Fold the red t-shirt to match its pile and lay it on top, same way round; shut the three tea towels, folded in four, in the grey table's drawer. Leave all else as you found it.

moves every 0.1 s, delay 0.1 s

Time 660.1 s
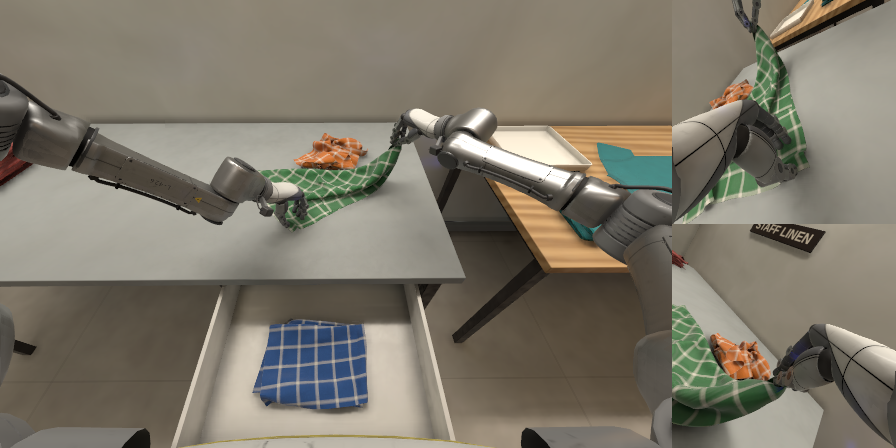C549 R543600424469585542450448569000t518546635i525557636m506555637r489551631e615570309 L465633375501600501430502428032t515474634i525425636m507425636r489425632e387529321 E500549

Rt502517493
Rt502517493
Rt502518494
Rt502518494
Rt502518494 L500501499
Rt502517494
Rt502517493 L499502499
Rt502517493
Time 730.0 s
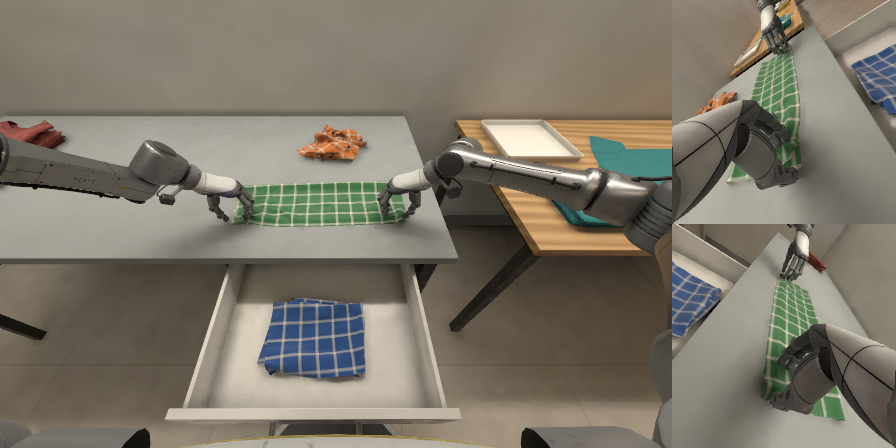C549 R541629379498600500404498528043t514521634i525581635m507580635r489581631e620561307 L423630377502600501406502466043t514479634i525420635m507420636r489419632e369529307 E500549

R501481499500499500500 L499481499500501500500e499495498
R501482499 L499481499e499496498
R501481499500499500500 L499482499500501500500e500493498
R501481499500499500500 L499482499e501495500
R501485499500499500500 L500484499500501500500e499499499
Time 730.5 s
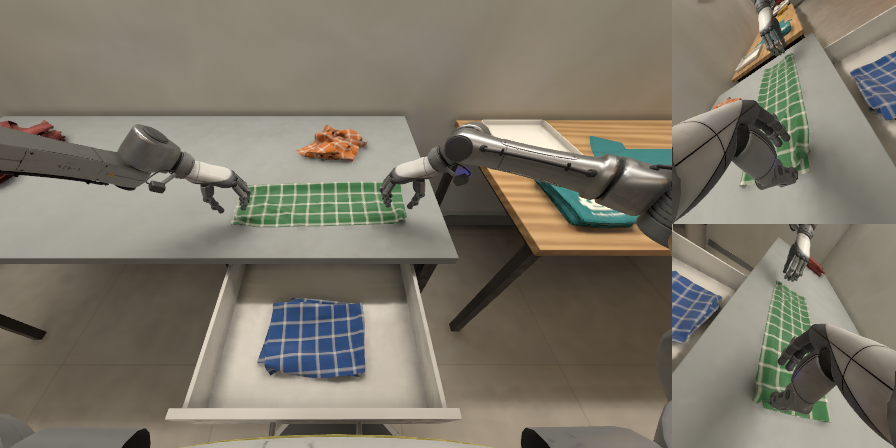C549 R541620379498600500404498527043t514521634i525581635m507580635r489581631e621556307 L422620377502600501405502468043t514479634i525420635m507420636r489419632e368524305 E500549

R501489499 L499488499e499502500
L500493499
R500497499
hold
hold
hold
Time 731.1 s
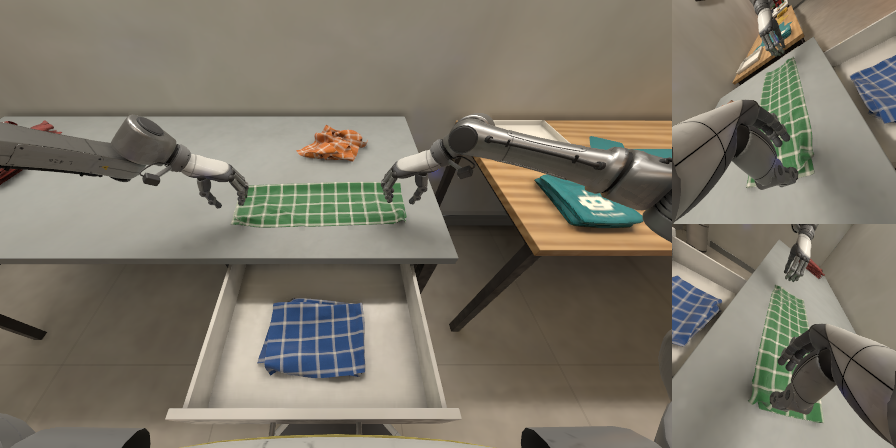C549 R542617379498600500404498526043t514521634i525581635m507580635r489581631e622555307 L422618377502600501405502468043t514479634i525420635m507420636r489419632e367524304 E500549

L500499499
hold
L499500499
hold
L500499499
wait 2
R495499508500499500500t500499500i500501500m500501500r500501500 L509498500500502500500t500501500i500499500m500499500r500499500
R488499520 L520498501500503500500
R480498532500498500500m500501500 L531498503500505500500
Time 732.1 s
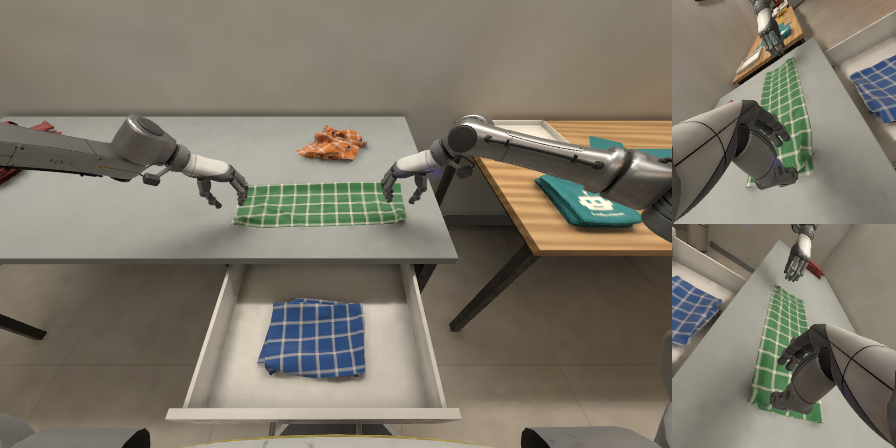C549 R540617382498600500403498525044t514521634i525581635m507581635r489581631e618556311 L424617378502600501405502470043t514479634i525419635m507419636r489419632e369524306 E500549

R474498538500498500500 L538498503500506500500
R469497537501497500500 L542498503500506500500
R467498533501497499500 L543498502500506500500
R466498527501498499500e452500525 L543497501500506499500
R464498521501498499500e453499521 L542498500500506499500
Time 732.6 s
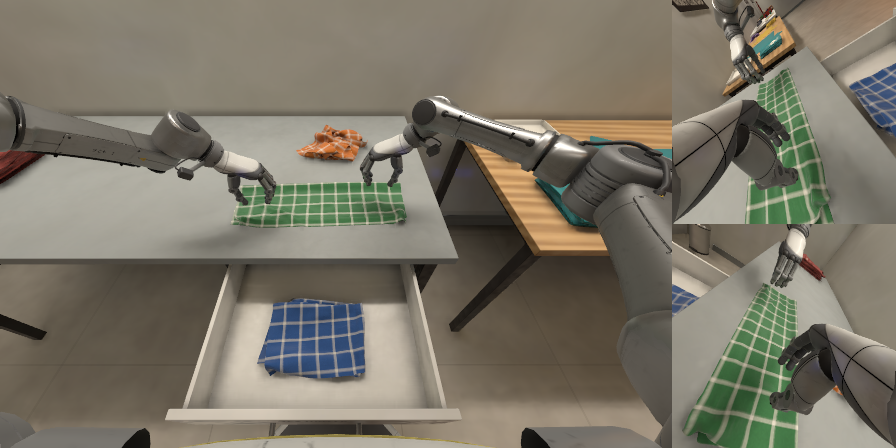C549 R525617401498600498402499521045t514520634i525582635m507581635r489582631e595558326 L445617379502600500402502480044t514479634i525419635m507419636r489419632e380524315 E500549

R463499516502498500500e456502517 L541500500501506500500
R461501511502497500500e456501515 L542501500501506500500
R459504508501497500500 L542503500500506500500
R457506507501497500500 L542506501500506500500
R455508505501498500500 L541508501500506501500
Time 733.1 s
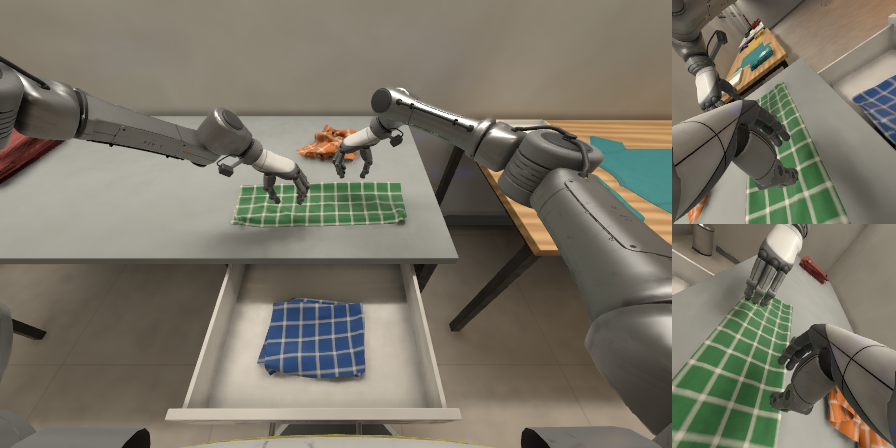C549 R504618408499600499401499516045t514520634i525582635m507581635r489582631e572559333 L467618380502600500400502491044t514479634i525419635m507419636r489419632e394526325 E500549

R454509503501498500500 L539509500500506501500
R461507500501498500500 L533508499501505500500
R472506498 L524506499501503500500
R485502497 L512502499
hold
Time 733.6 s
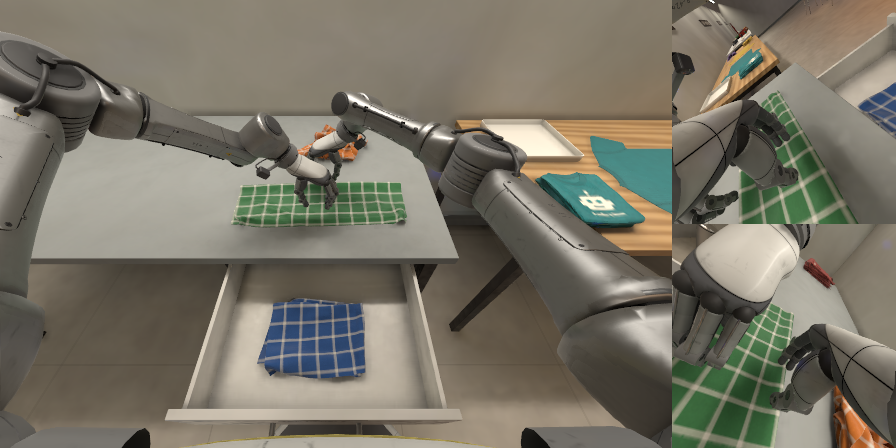C549 R485623410499600499401499513045t514520634i525582635m507581635r489582631e553561334 L484623380501600500400501500044t514479634i525419635m507419636r489419632e406529330 E500549

R501499498501500500500
hold
L501500499
R501502498 L501503499
R501505498 L500506499
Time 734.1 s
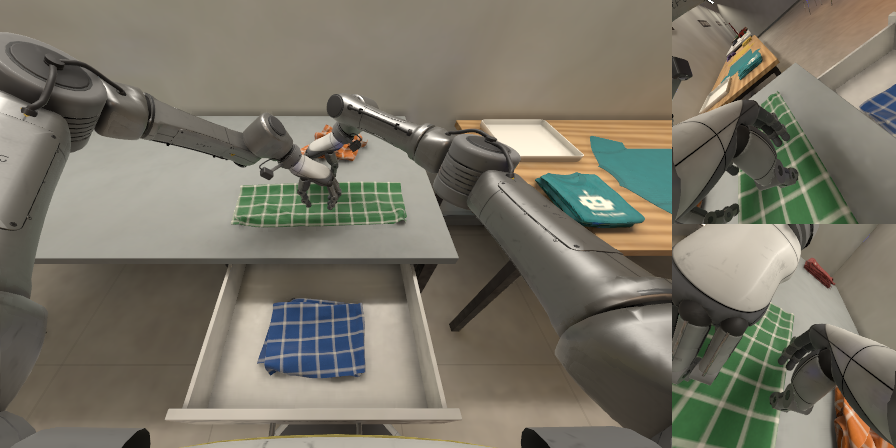C549 R484623410499600499401499513045t514520634i525582635m507581635r489582631e553561334 L484623380501600500400501500044t514479634i525419635m507419636r489419632e406530330 E500549

R501510498 L500511499
R501514498 L500514499
R501516497 L501516499
R501515497 L501515499
R501511497 L501512498
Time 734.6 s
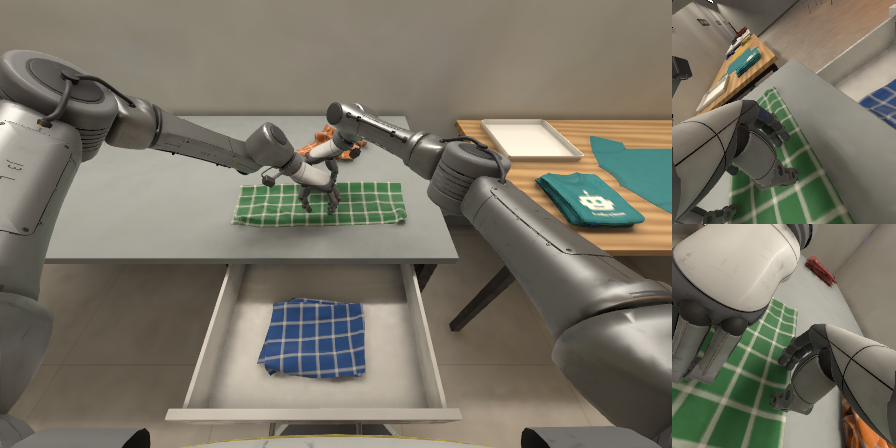C549 R484629410499600499401499513045t514520634i525582635m507581635r489582631e551564334 L484629380501600500400501500044t514479634i525419635m507419636r489419632e406534331 E500549

R501507498 L500508499
R501503497
L500501499
R501499497
hold
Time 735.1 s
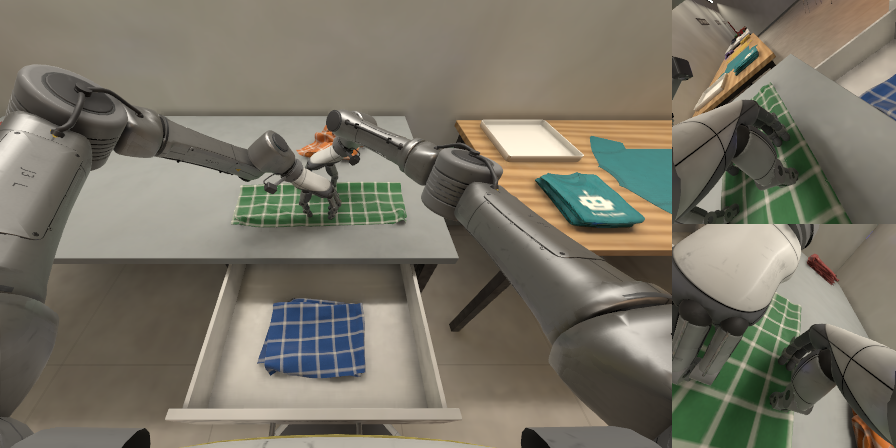C549 R484633410499600499401499512045t514520634i525582635m507581635r489582631e548567333 L484633380501600500400501500044t514479634i525419635m507419636r489419632e406538332 E500549

Lm500500499
hold
R501499497 Lt500501499
R501499496
hold
Re493497501 Lt500501500
hold
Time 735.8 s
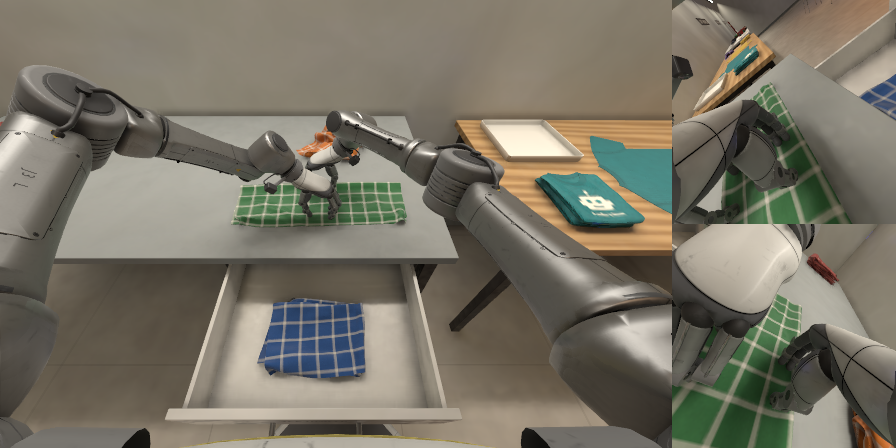C549 R484633410499600499401499513045t514520634i525582635m507581635r489582631e549567333 L484633380501600500400501500045t514480633i525419635m507419635r489419632e406538331 E500549

Rm500501500 Lt500500501
hold
R501501498 L501502499
R501502498 L501503499
hold
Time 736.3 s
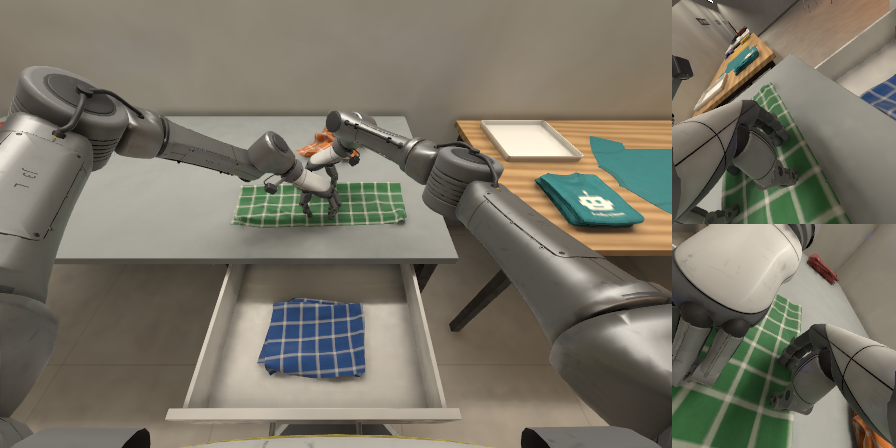C549 R484634410499600500401499513045t514520634i525582635m507581635r489582631e548566334 L484634381501600500400501500045t514480634i525419635m507419635r489419632e407538332 E500549

L500503499
hold
Ri500499500
hold
L500502499
Li500499501
R501501497
hold
Rm499501500
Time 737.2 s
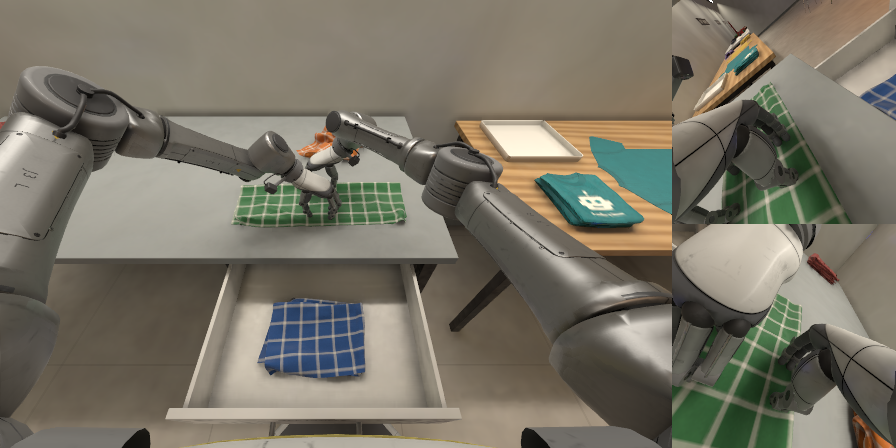C549 R484634410499600500401499513045t514520634i525581635m507581635r489582631e549566334 L484633381501600500400501500045t514480634i525419636m507419635r489419632e407538332 E500549

R501501498
hold
Rm500500501
Rt500502500i500498500m500499500r500498500 Lt500497500i500504500m500501501r500503500
Rt501505500i500495500m501495500r500495500 L501502499500501500500t501495500i500507500m500504501r500505500
R501501498501500501500 Lt501495500m500505500r500505500
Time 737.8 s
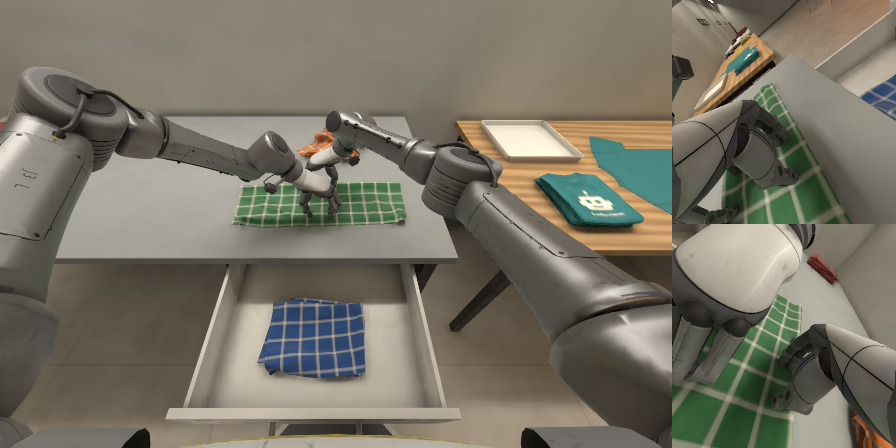C549 R484634410499600500401499512044t514520634i525580635m506581635r489581631e548566334 L484633381502600500400502500043t514479634i525420636m507419635r489420632e407538332 E500549

Ri500495500m500495500r500495500 L500502499500501501500t501495500i500507500m500506500r500505500
Rt501504500i500495500m500495500r500496500 Lt501495500i500507500m500506500r500505500
R501501497t501504500i500495500m500495500r500496500 Lt501495500i500508499m500505500r500506500
Rt501504500i500495500m500495500r500496500 Lt501495500i500508499m500506500r500506500
R501502497t501505500i500495500m500495500r500496500 Lt501495500i500507500m500505500r500506500
